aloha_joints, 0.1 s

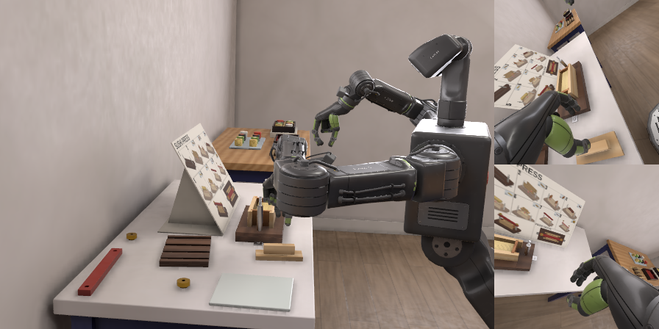R joints 123 80 -92 126 -99 91 -121, 400 -338 234, 1 3 -100, 97 -26 0, 22, tips 15 28 124, 24 65 126, 7 65 125, -10 40 66, -22 39 60. L joints 89 50 -85 123 82 -59 17, 403 80 100, -1 1 -100, -52 86 1, 56, tips 15 -11 125, 24 -82 125, 7 -82 125, -10 -40 66, -21 -39 59. Torso joints 380. Base. Camera 3 1406 528, 35 -91 -21, -93 -36 2
[1.554, 0.877, -1.484, 2.153, 1.435, -1.021, 0.290, 0.59, 0.015, -0.011, 0.125, 0.024, -0.082, 0.125, 0.007, -0.082, 0.125, -0.010, -0.040, 0.066, -0.021, -0.039, 0.059, 2.147, 1.393, -1.611, 2.192, -1.727, 1.589, -2.110, 0.23, 0.015, 0.028, 0.124, 0.024, 0.065, 0.126, 0.007, 0.065, 0.125, -0.010, 0.040, 0.066, -0.022, 0.039, 0.060, 0.380, 0.000, 0.000, 0.000]

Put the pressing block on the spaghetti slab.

[1.502, 0.983, -1.496, 2.100, 1.615, -0.972, -0.107, 0.59, 0.015, -0.010, 0.125, 0.024, -0.083, 0.125, 0.007, -0.082, 0.125, -0.010, -0.040, 0.065, -0.021, -0.039, 0.059, 2.143, 1.395, -1.614, 2.195, -1.732, 1.586, -2.109, 0.23, 0.015, 0.028, 0.124, 0.024, 0.065, 0.126, 0.007, 0.066, 0.125, -0.010, 0.040, 0.066, -0.021, 0.039, 0.060, 0.382, 0.000, 0.000, 0.000]
